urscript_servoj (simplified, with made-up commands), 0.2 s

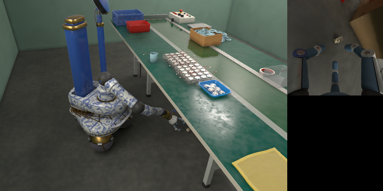R joints 9 116 64 72 12 -36 -35, 619 336 76, 62 38 -68, 74 -57 36, 59, tips 0 -38 146, 32 19 146, -32 19 146. Torso joints 25. Camera 971 -1217 1415, -36 76 -55, 90 44 2
servoj([0.1530, 2.0282, 1.1255, 1.2512, 0.2152, -0.6359, -0.6177])
rq_move(150)
set_thumb([0.000, -0.038, 0.146])
set_index([0.032, 0.019, 0.146])
set_middle([-0.032, 0.019, 0.146])
set_torso([0.025])

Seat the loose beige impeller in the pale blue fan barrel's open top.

servoj([0.0472, 1.9990, 1.0851, 1.1006, 0.2412, -0.5459, -0.5394])
rq_move(157)
set_thumb([0.000, -0.037, 0.146])
set_index([0.031, 0.018, 0.146])
set_middle([-0.031, 0.018, 0.146])
